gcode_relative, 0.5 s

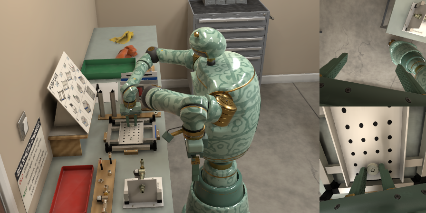R 459 -187 45, -1 0 -100, 99 11 -1, 29. L 228 578 386, 0 0 -100, 0 -100 0, 110. Base. Camera 361 1513 1187, -3 -85 -52, -100 5 -3

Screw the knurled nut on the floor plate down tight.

T1 G91 G1 X0.0 Y1.7 Z-0.7
